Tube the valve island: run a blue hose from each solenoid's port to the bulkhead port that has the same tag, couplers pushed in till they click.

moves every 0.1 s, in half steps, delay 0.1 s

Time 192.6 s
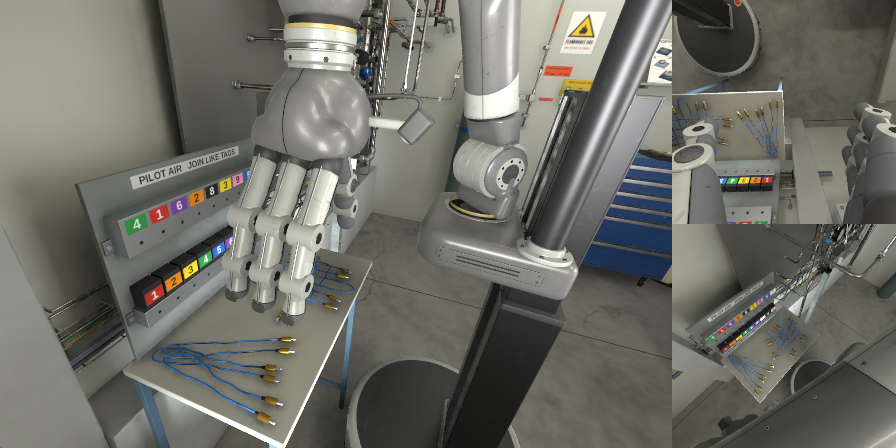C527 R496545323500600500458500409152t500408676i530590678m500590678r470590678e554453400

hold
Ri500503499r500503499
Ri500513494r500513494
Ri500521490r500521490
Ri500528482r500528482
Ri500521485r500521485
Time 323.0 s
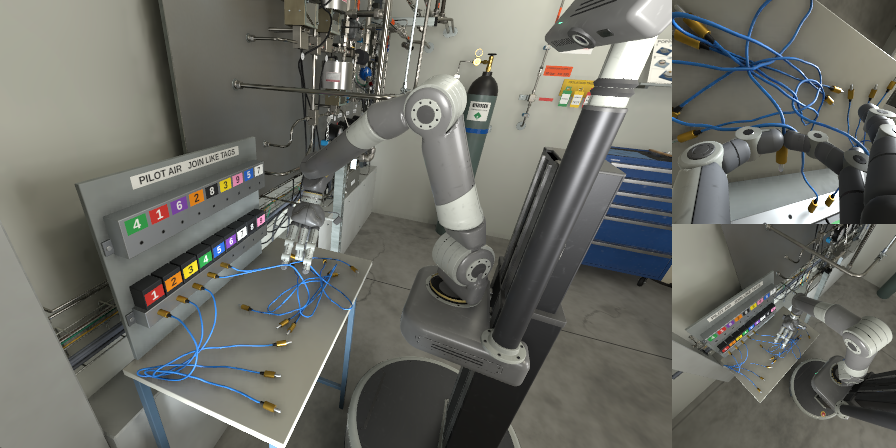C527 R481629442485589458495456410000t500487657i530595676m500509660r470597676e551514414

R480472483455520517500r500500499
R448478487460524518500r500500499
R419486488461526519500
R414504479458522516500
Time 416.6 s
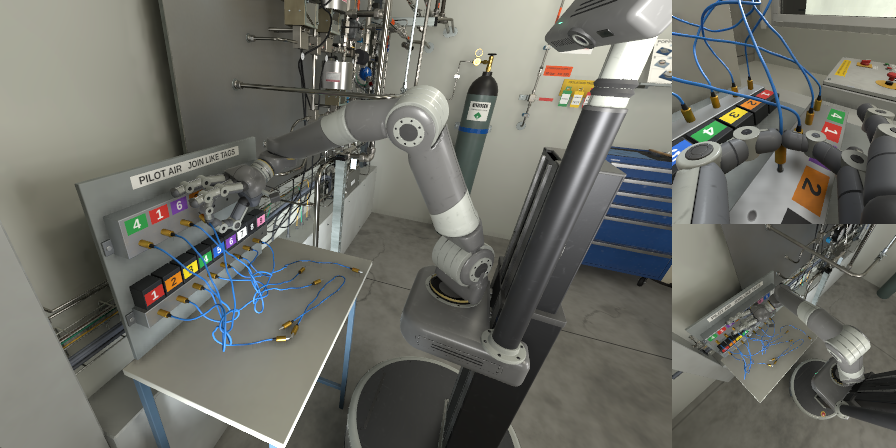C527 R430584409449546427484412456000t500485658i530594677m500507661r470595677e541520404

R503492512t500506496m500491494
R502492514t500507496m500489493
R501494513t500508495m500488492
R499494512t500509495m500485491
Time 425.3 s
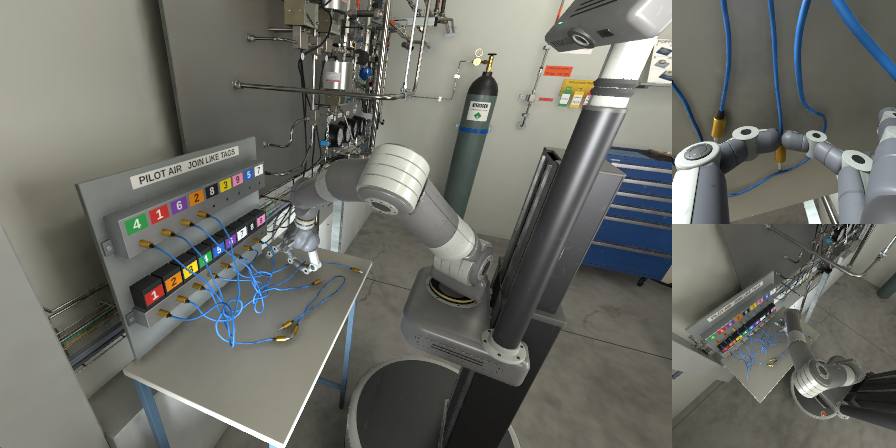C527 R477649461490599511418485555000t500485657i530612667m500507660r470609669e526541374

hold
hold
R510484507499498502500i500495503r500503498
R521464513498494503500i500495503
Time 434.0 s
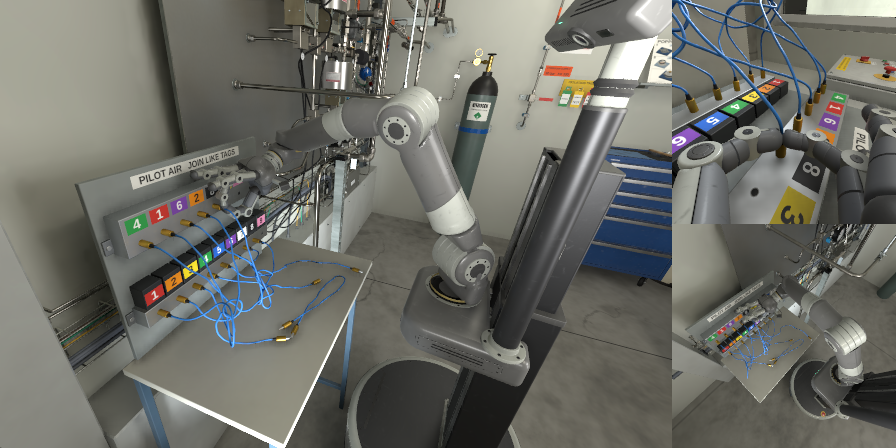C527 R433582425449546427484412456000t500486659i530602673m500508661r470607671e537521411

R513492509503500500500t500487502i500516489m500517500e506496495
R528486513506498499500t500490500i500511491m500512501
R543472512514494495500t500496499m500504500r500505496
R557460510521488491500t500500498r500505496
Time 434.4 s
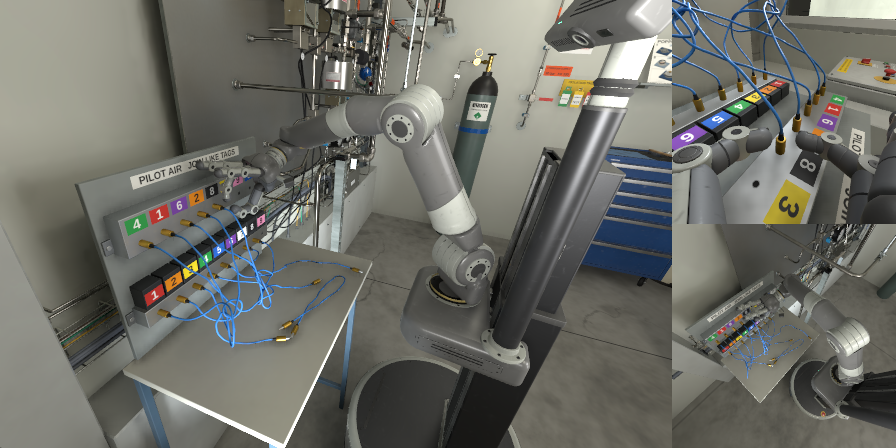C527 R438580426450548428484413453026t500474659i530622659m500524660r470620662e539519411

R564456500531480488500t500501499r500505496
R565466488539474487500t500501500
R569500476538468493500e547482477
R574538467533462499500e542486476
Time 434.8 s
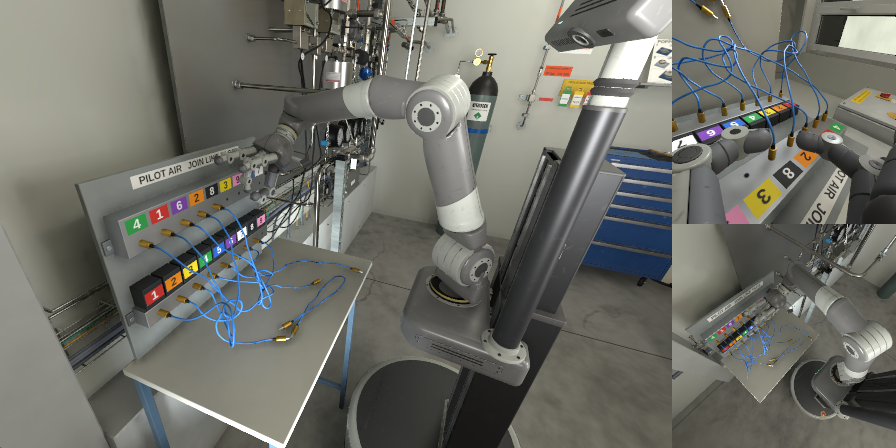C527 R452573426465569436487429431026t500474657i530625657m500523660r470624658e551514409

R568570461522460504500e531492481
R561586458515458506500e517496483
R559590454514456505500e510500480
R558586448516454505500e511500475
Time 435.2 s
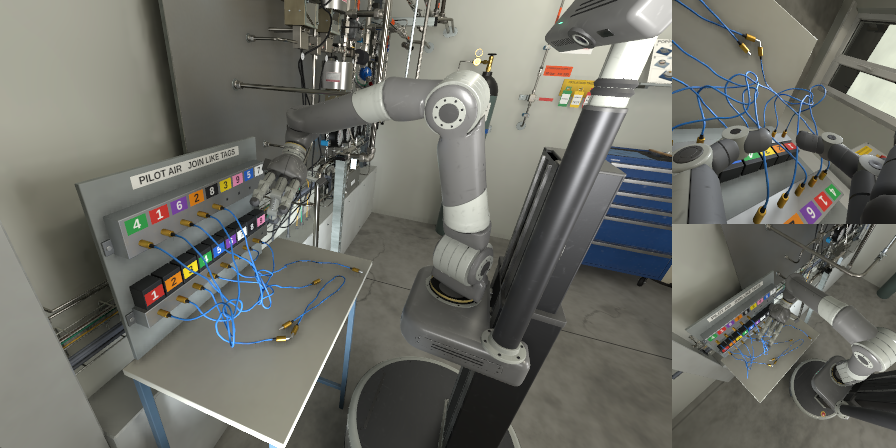C527 R468592416484578440517442420025t500475658i530625657m500523660r470625657e558512403

R556578447520452507500e514500473
R552570446521452508500
R547570450522454507500
R538574458524454508500
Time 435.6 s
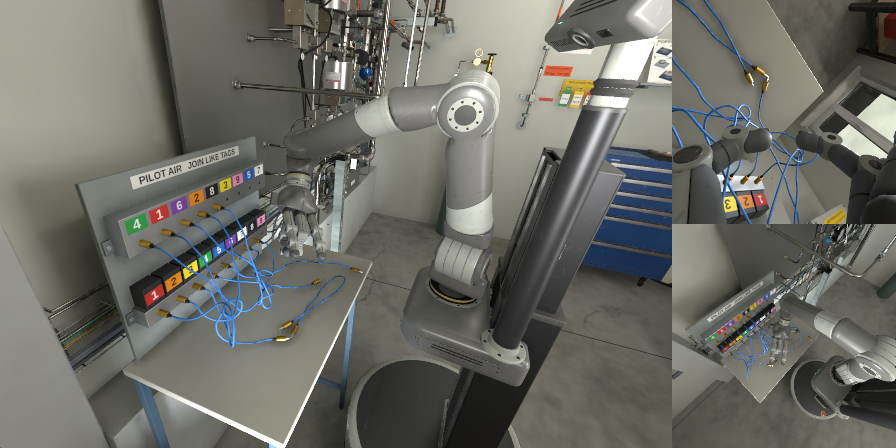C527 R479606405498585448545454423025t500475658i530625657m500523660r470625657e562512399

R523584472526456509500
R511592485527458510500
R496598499526462509500e459536428
R487598511523468509500e448544429
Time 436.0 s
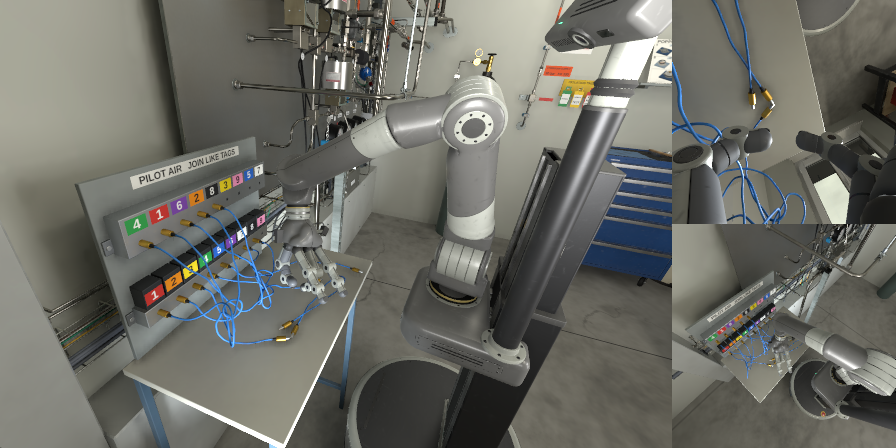C527 R484626401506594466571472436025t500475658i530625657m500523660r470625657e560514389

R482586514517476507500
R484568515511484505500
R486550512508490503500
R490534507
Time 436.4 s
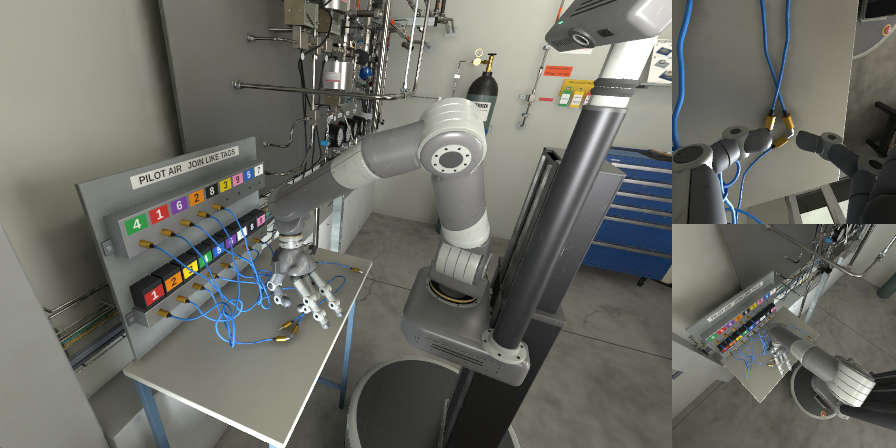C527 R480645404507597479583482447025t500475658i530625657m500523660r470625657e547525377

R493516502
hold
hold
hold
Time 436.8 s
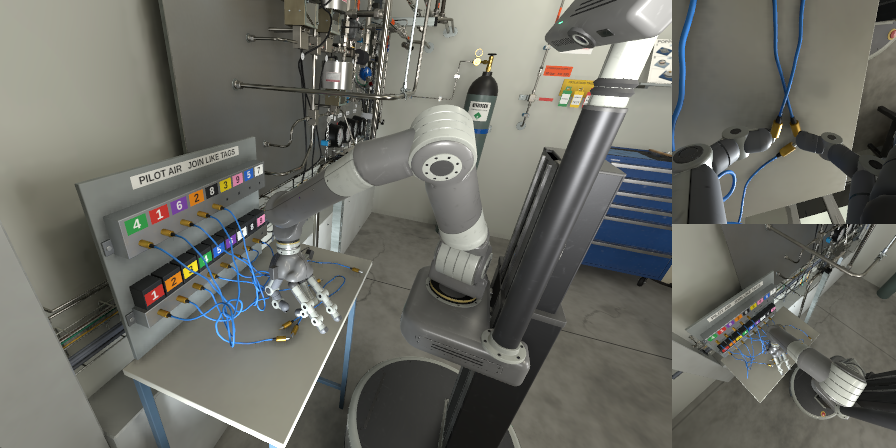C527 R479647404507598479583483447025t500475658i530625657m500523660r470625657e545526376

R500508503500496500500t500504500m500496500
R502518504500494500500
R500524503t500504500m500495500
R500526500t500504500m500496500
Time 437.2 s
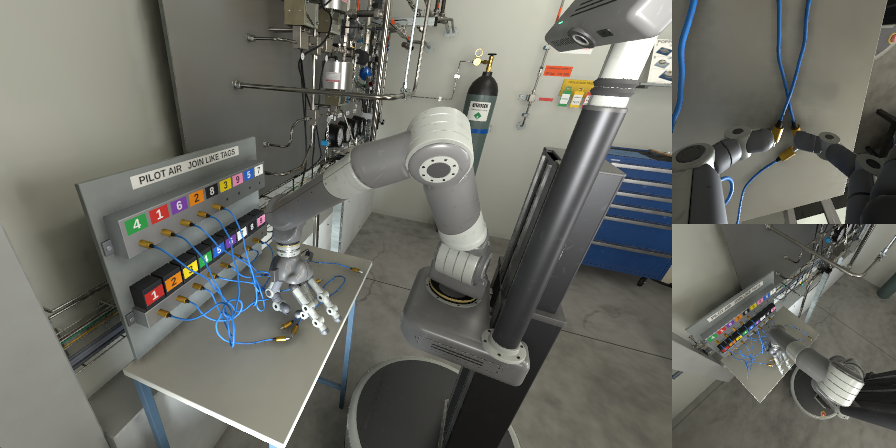C527 R479650405507598479584483449019t500477658i530625657m500520660r470625657e544527376

R500524500t500499500m500500501
R500518500t500503498i500497503m500494497r500497502
R499512502t500502500i500500501m500499500r500500499
R498506503t500504498i500497502m500492496r500498502
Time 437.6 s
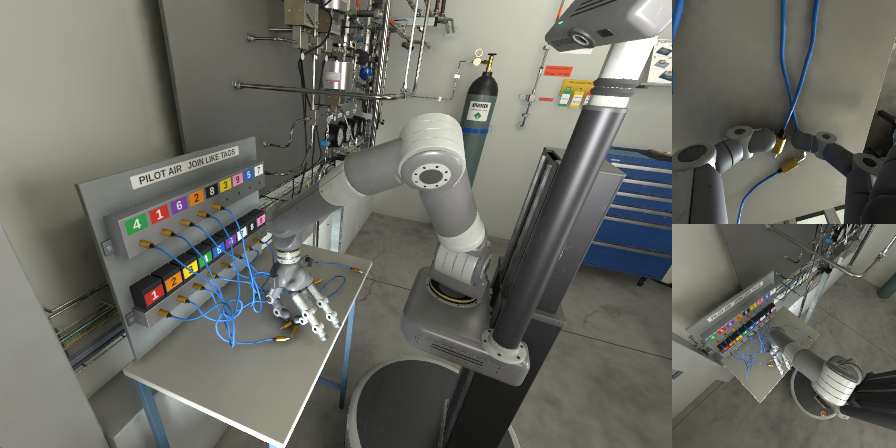C527 R479654405508598479584483449014t500479657i530624657m500516659r470623658e541529375

R495502504t500501501i500501499m500501502r500502498
R493500502t500503499i500499501m500495498r500499502
R492500504t500500501i500505496m500504502r500501499
R492500504
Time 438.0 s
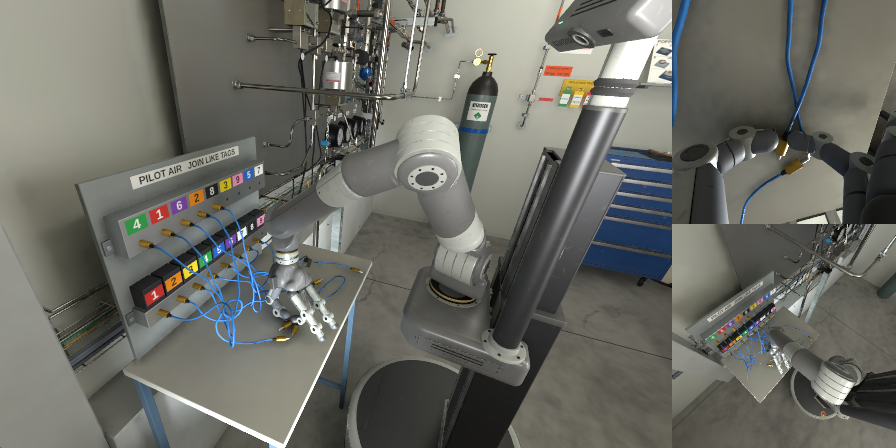C527 R478655406507598479584483449008t500482657i530621660m500513658r470623658e539530375

R496504502t500499501i500503497m500504502
R500506500
R500506500m500501501
Ri500503497
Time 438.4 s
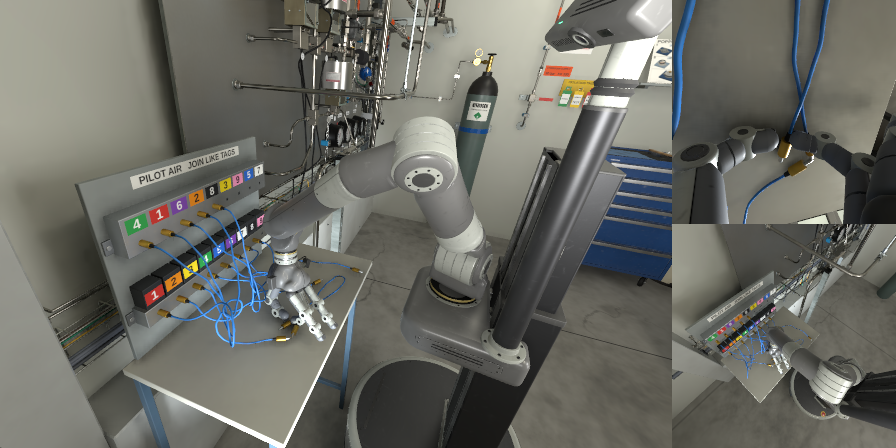C527 R477656406507598479584483449012t500482658i530622659m500517660r470625657e538531375

Ri500504496
hold
Rt500504501i500503497
hold
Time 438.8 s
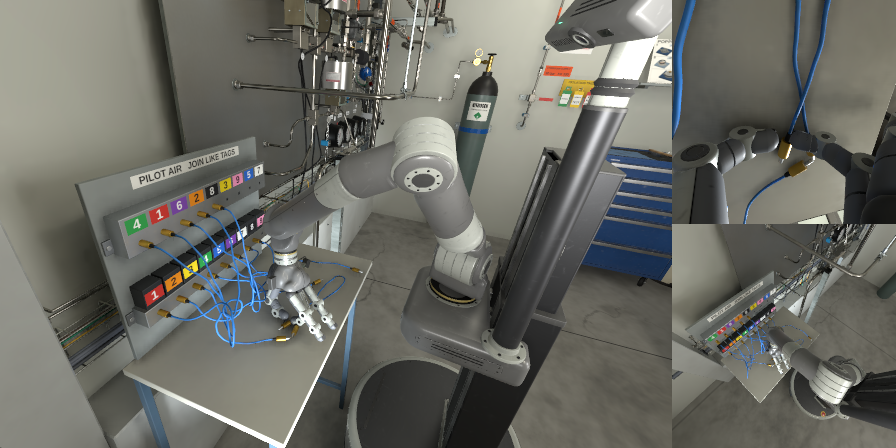C527 R477656406507598479584483449012t500482657i530622659m500517660r470625657e538531375

Rt500504500
Rt500504500
Rt500504500
hold
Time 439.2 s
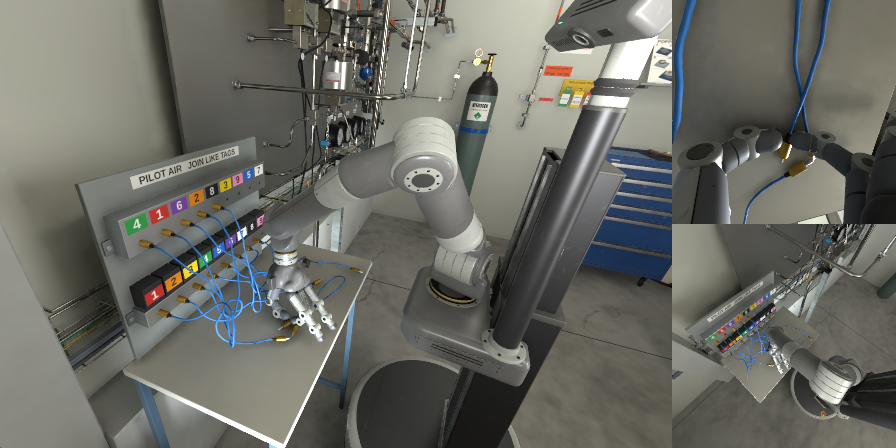C527 R477656406507598479584483449007t500486658i530621660m500517660r470625657e538531375

Rt500504500
Rt500504500
Rt500499500m500499500
Rt500502498i500502498m500494497r500498502
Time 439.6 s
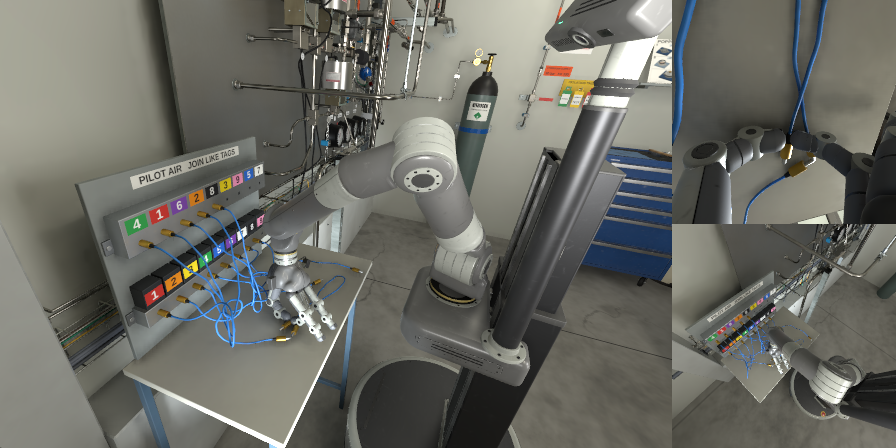C527 R477656406507598479584483449004t500490658i530621660m500517660r470625657e538531375

Rt500504496i500498501m500488494r500493506
Ri500496504
Rt500506496i500495504r500492506
Ri500496503m500489495r500492506
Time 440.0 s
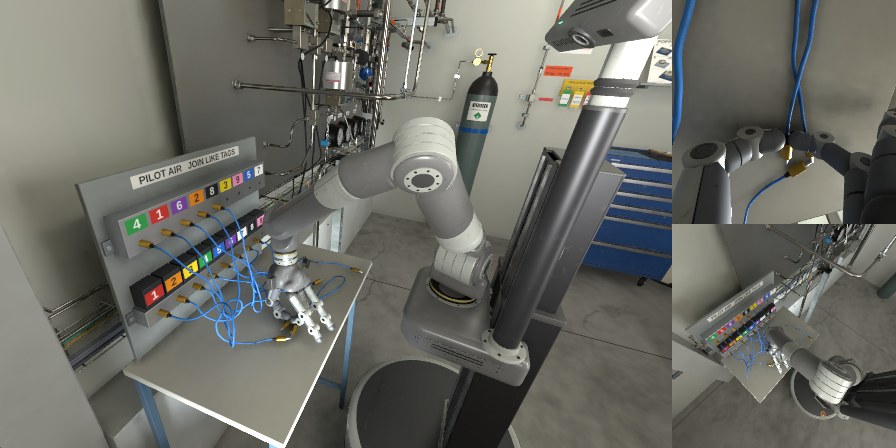C527 R477656406507598479584483449003t500489658i530616664m500515659r470619662e538531375

Rt500507495i500496503m500488494r500492506
Rt500508495i500495504r500492505
Ri500495503m500487493r500492505
Rt500509494m500486493r500492505
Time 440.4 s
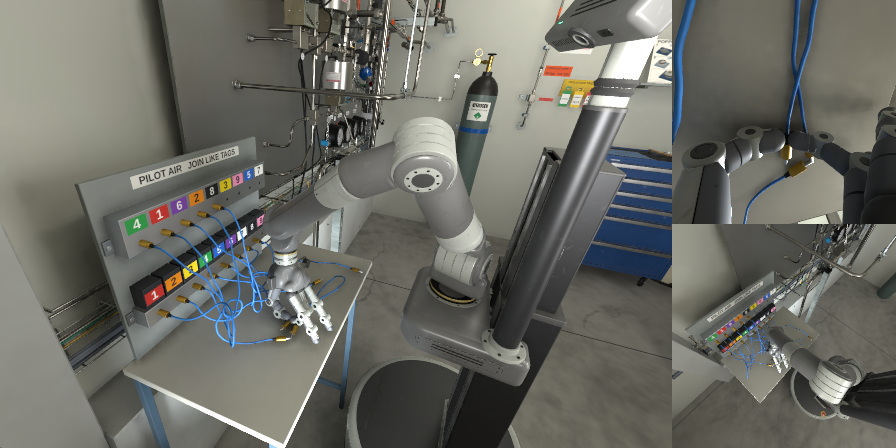C527 R477656406507598479584483449003t500489658i530612668m500515659r470609669e538531375

Rr500492505
R500496500i500502499r500492505
R500492500r500494503
R500484500
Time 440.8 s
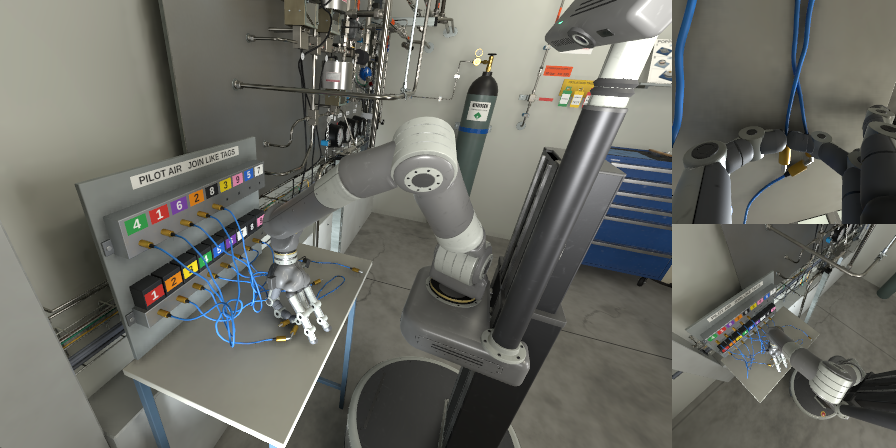C527 R477656406507598479584483449000t500491657i530604673m500512659r470600674e538531375

R500478500
R502472501t500508496i500501499r500497501
R502472501
R500482500
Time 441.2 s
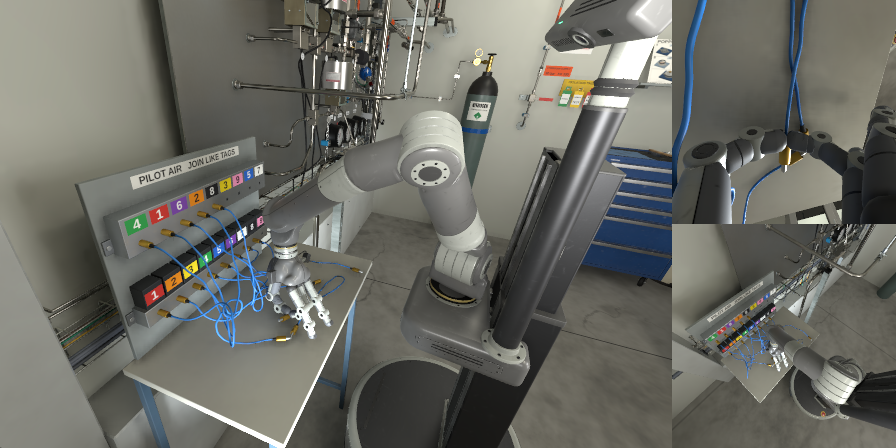C527 R477650406507598479584483449000t500491657i530606671m500513659r470597676e541528376

hold
hold
Rm500487493r500499500
hold
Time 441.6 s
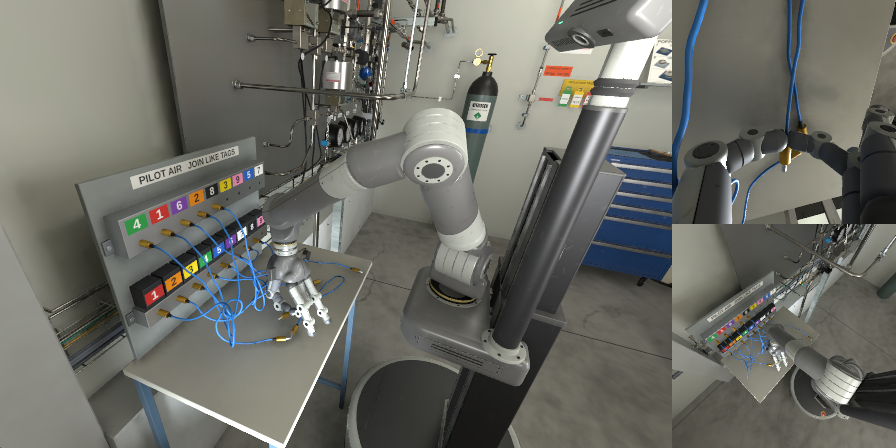C527 R477649406507598479584483449000t500491657i530603673m500513659r470595676e542527377

hold
R514490508
R530478517498502499500
R545462530497506498500e536472519
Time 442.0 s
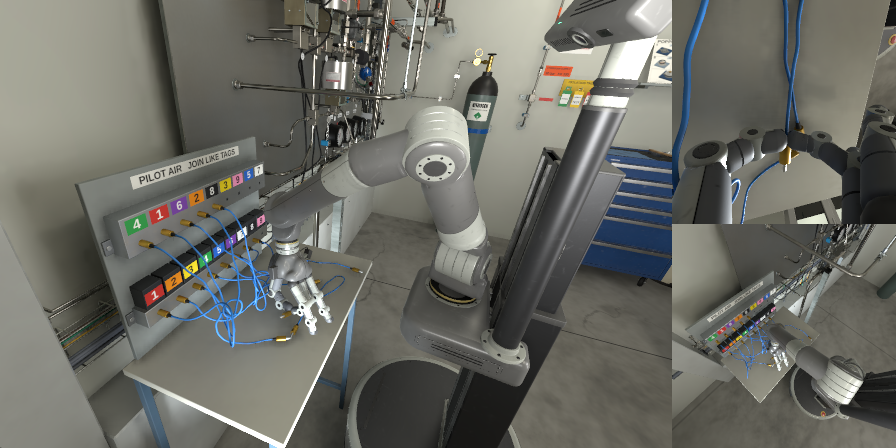C527 R480647408507597479584482449000t500491657i530603674m500513659r470594676e545525378

R553452539495512496500
R557442551488520493500
R553436563480530490500
R532444561474538488500
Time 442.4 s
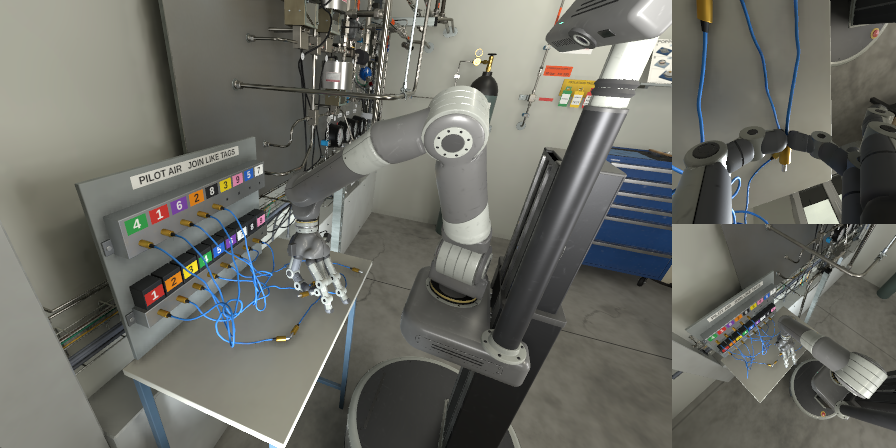C527 R491636417507596471577476441000t500491657i530603674m500513659r470594676e552519385

R509456551471540489500
R493468547470540490500
R487476545469542492500
R481480546469542492500
